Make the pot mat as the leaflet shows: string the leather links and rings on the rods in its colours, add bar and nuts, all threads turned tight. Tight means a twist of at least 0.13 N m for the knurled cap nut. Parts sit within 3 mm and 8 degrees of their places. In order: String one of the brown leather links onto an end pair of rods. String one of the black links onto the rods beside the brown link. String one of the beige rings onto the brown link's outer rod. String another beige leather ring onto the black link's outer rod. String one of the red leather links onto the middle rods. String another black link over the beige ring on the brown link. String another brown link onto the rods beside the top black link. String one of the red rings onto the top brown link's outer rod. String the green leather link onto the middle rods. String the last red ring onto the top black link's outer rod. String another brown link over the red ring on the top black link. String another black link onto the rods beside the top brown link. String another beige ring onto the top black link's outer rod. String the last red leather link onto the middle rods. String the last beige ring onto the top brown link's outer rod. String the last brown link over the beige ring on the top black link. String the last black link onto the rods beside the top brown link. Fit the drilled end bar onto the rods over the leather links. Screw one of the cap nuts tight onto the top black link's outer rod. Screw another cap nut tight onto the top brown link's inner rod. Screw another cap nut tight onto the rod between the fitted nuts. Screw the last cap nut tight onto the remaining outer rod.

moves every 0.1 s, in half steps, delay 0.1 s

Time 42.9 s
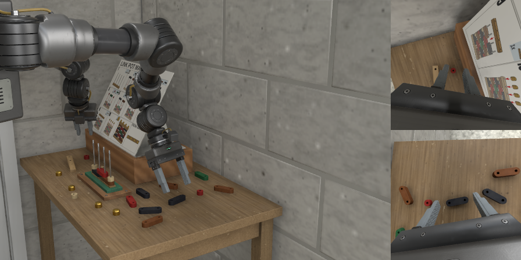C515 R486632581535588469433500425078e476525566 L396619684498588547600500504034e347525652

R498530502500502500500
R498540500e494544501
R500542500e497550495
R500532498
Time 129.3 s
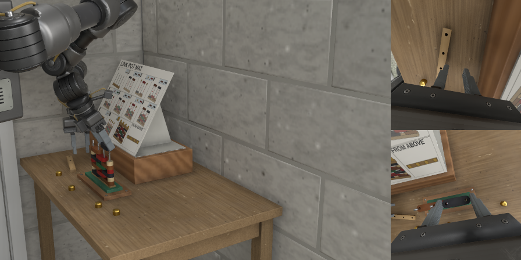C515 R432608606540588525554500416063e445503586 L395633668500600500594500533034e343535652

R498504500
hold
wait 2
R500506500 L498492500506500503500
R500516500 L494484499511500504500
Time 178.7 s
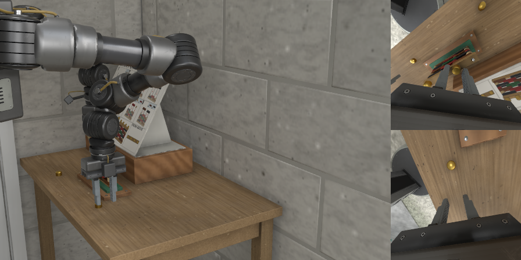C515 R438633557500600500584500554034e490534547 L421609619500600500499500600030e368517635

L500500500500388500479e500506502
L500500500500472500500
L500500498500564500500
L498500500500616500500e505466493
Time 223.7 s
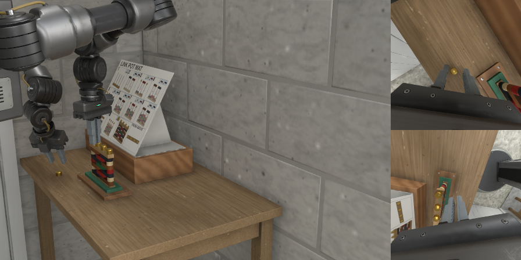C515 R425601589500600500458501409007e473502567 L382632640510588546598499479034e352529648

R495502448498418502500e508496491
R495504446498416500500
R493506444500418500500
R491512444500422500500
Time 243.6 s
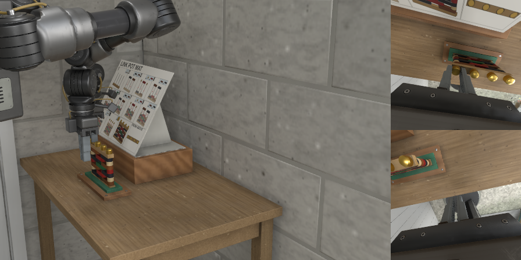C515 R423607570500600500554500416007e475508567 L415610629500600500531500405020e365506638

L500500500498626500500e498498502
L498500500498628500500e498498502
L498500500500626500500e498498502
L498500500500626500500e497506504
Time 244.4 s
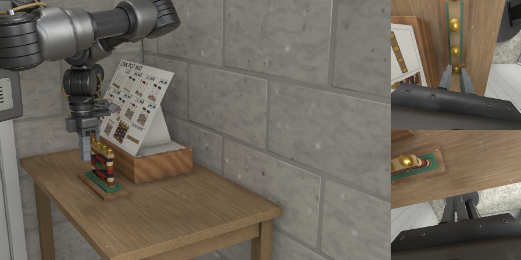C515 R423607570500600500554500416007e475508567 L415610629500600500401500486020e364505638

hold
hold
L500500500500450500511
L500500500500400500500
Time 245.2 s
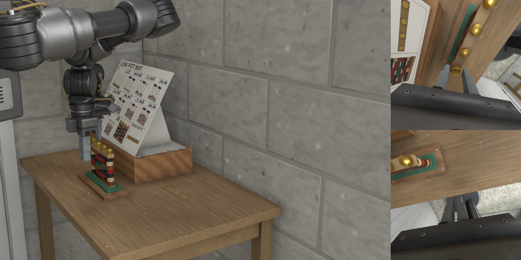C515 R423607570500600500554500416007e475508567 L415610629500600500443500418031e362513641

L498500500500372500500
Re500498500 L500500500500372500500e497514504
L500500500500372500500e500502500
L500500498500374500500e500498500
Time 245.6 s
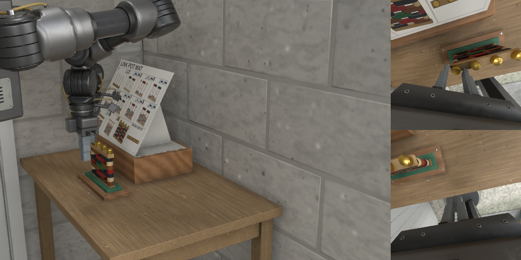C515 R423607570500600500554500416007e475507567 L415610629500600500528500404031e361517642

L500500498500372500500e500496498
L500502500500372502500e502504498
L500496500500372500500e500498498
L498500500500374500500e500496500
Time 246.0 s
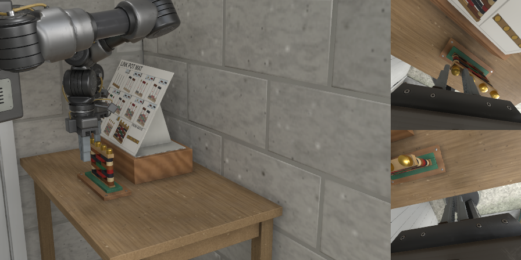C515 R423607570500600500554500416007e475507567 L415610629500600500593500463031e361517642

L500498500500372500500e500500502
L498502500500374502500e502504500
L500498500500372500500e500498502
L502498500500372500500e500500500
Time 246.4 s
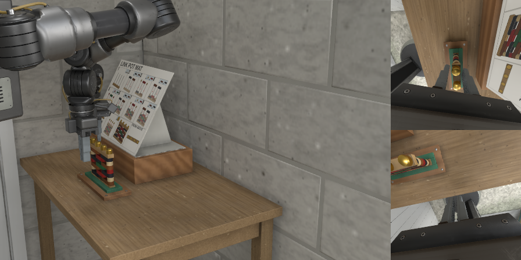C515 R423607570500600500554500416007e475507567 L415610629500600500587500549031e361517642

L500500498500374500500e502500500
L500500500500372500500e500500498
L500500500500372500500e502498502
Re500500500 L498502500498372500500e500498498
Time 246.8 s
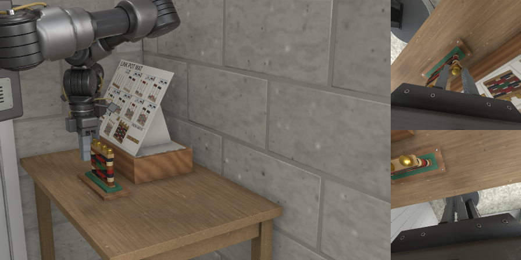C515 R423606570500600500554500416007e475507567 L415610629500600500517500599031e361517642

L500500500498372500500
L500498500500388500479e497514504
L498500500500472500500
L500498500500564500500
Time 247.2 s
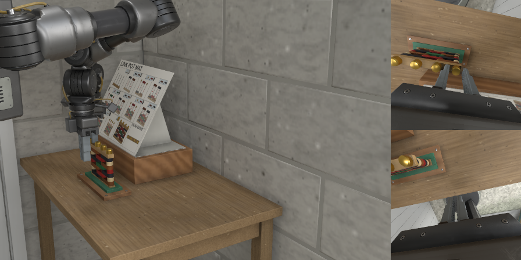C515 R423607570500600500554500416007e475507567 L415610629500600500444500583029e360518642

L500500500500616500500e507468493
L500500498500628500500
L500500498500628500500
L500500498500628500500e510466488
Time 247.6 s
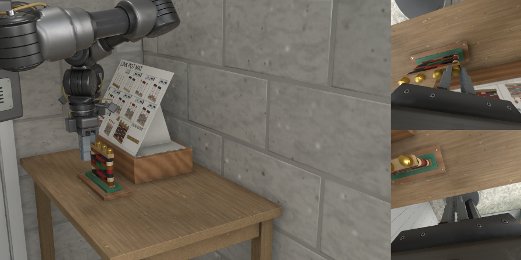C515 R422606570500600500554500416007e475507567 L415610629500600500503500600020e362514641

L500500500500628500500
L500500500500628500500
L500500500502628500500
L500500500500626500500e503492496
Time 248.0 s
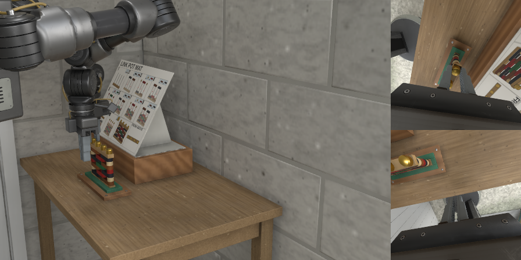C515 R423607570500600500554500416007e475507567 L415610629500600499586500551020e364506638

L500500500500628498500e500498500
L500500500500628498500e500500500
L500500500500628498500e500500500
L500500500500628500500e500500500
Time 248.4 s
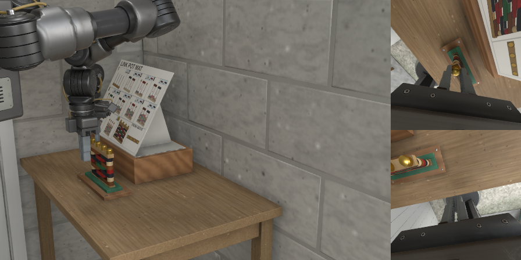C515 R423607570500600500554500416007e475507567 L415610629500600500593500464020e365506638

L500500500500628500500e500498500
L500500500500628498500e500500500
L500500500500628498500e500500500
L500500500500628500500e498500502
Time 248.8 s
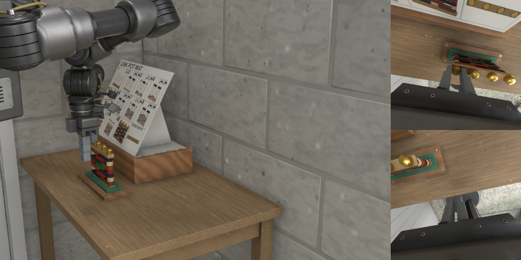C515 R423607570500600500554500416007e475507567 L415610629500600500531500405020e365505637

L500500500500628500500e497504504
L500500500500624500500e497506504
L500500500500594500500
L500500500500564500500
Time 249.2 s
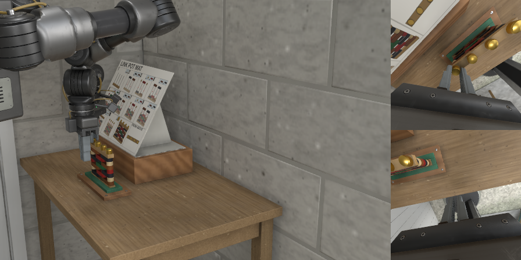C515 R423607570500600500554500416007e475507567 L415610629500600500447500415020e364506638

L500500500500548500500e500498500
L500500500500544500500e495508507
L500500500500544500500
L500500500500542500500
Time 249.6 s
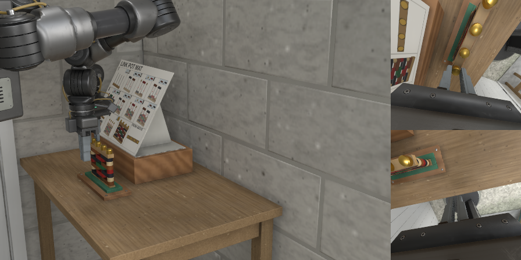C515 R423607570500600500554500416007e475507567 L415610629500600500421500438020e364506638

L500500500500544500500
L500500500500544500500e497506504
L500500500500544500500
L500500500500542500500
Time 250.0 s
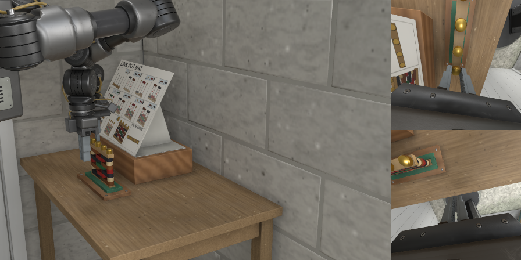C515 R423607570500600500554500416007e475507567 L415610629500600500406500465020e364506638

L500500500500544500500
L498500500500544500500
L500500500500544500500
L500500500500542500500
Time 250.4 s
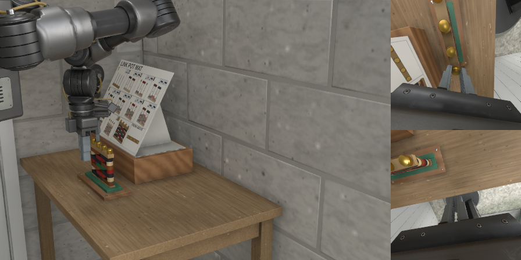C515 R423607570500600500554500416007e475507567 L415610629500600500400500492020e365504637

L500500500500544500500
L500500500500540500500
L500500500500526500500
hold
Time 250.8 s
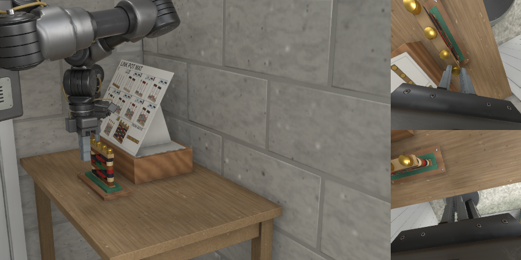C515 R423607570500600500554500416007e475507567 L415610629500600500403500524020e366502635

hold
hold
L500500500500500500510
hold
hold
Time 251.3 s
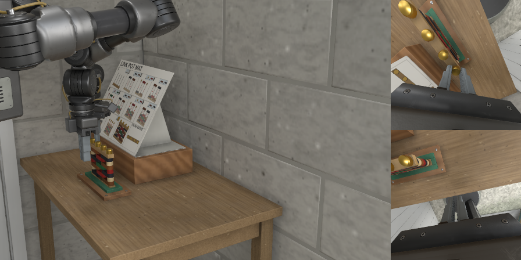C515 R423607570500600500554500416007e475507567 L415610629500600500404500526020e366502635

hold
L498500500500474500500
L498500500500428500500
L500500500500390500500
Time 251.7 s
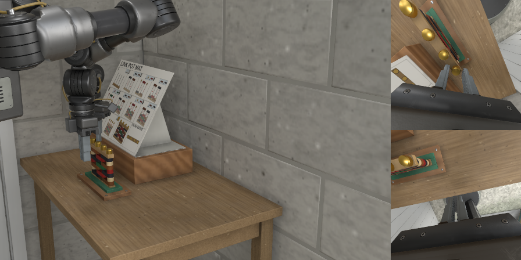C515 R423607570500600500554500416007e475507567 L415611629500600500401500515030e365503636

L500498500500376500500
L500500500500376500500
L500500500500376500500
L500500500500376500500
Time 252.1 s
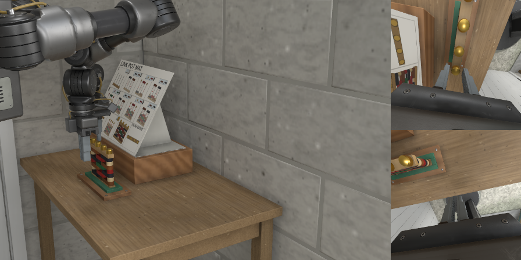C515 R423607570500600500554500416007e475507567 L415610629500600500424500435030e363510640

L500500500500376500500
L500500500500376500500
L500500500500376500500
Re500498500 L498500500500376500500e498512502
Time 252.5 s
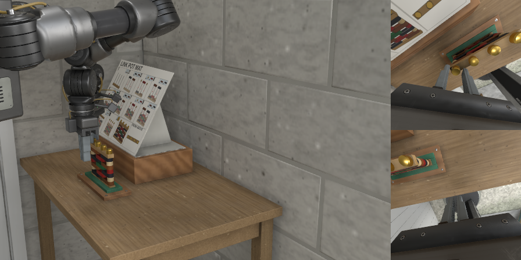C515 R423607570500600500554500416007e475507567 L415610629500600500501500400030e361517642

Re500500500 L500500500500376502500e502500498
Re500498500 L500500498500404500500e505492497
Re502506498 L500500498500448500500
hold
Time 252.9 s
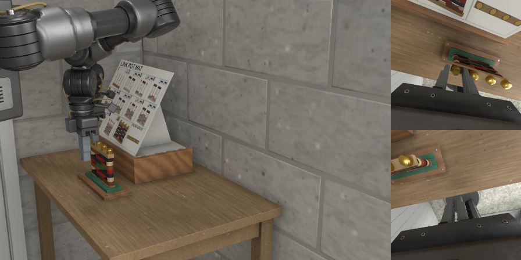C515 R423607570500600500554500416007e475507567 L415610629500600500569500427030e361516642

hold
hold
L500500500500500500479
hold
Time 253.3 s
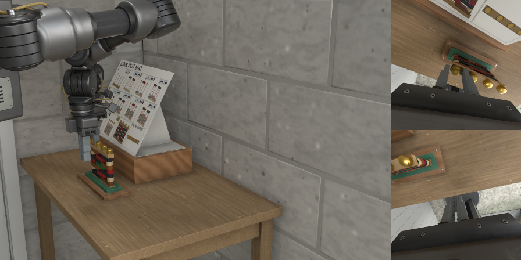C515 R423607570500600500554500416007e475508567 L415610629500600500570500429028e361516642

hold
hold
L498500500500504500500
L498500500500520500500
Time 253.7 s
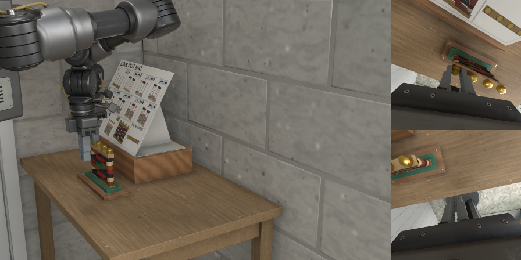C515 R423607570500600500554500416007e475508567 L415610629500600500570500429020e361516642

L500500500500536500500
L500500500500544500500
L500500500500548500500
L500500500500548500500
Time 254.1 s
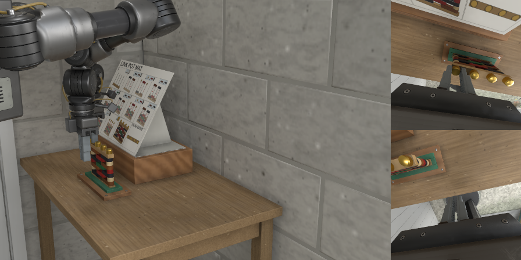C515 R423607570500600500554500416007e475508567 L415610629500600500547500412020e362514641

L500500500500548500500
L498500500500548500500
L498500500500546500500
L500500500500536500500
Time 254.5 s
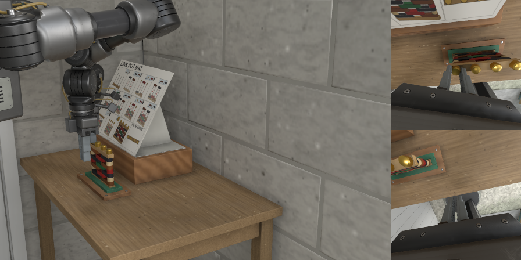C515 R423607570500600500554500416007e475508567 L415610629500600500516500401020e362512641

L500500500500496500500
hold
hold
hold
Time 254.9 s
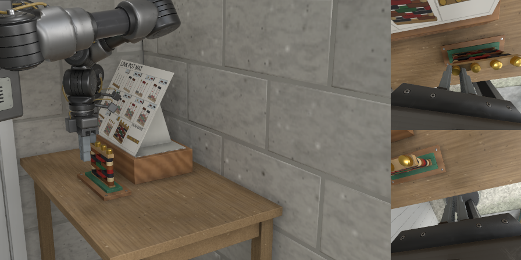C515 R423607570500600500554500416007e475508567 L415610629500600500517500401020e362512641

hold
L500500500500526500500
L500500500500552500500
L498500500502558500500
L498500500502546500510
